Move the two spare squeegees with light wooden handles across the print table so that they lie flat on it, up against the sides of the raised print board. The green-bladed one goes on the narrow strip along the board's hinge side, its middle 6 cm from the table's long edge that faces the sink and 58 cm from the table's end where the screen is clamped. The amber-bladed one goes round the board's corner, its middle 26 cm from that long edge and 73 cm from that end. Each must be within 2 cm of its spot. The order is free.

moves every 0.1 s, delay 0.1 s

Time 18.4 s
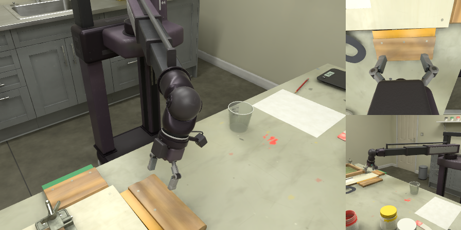C533 R493625380472593478439500579070e501579416

hold
hold
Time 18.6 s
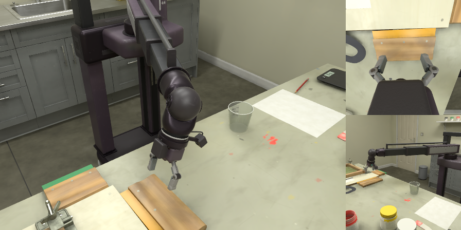C533 R493625380472593478439500579070e501579416

hold
hold
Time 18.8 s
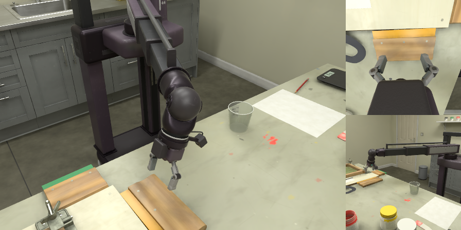C533 R493625380472593478439500579070e501579416

hold
hold
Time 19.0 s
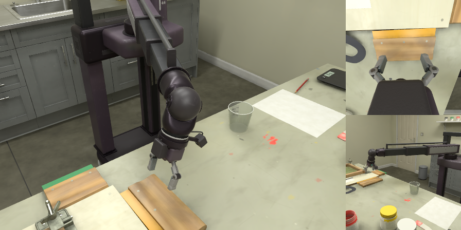C533 R493625380472593478439500579070e501579416

hold
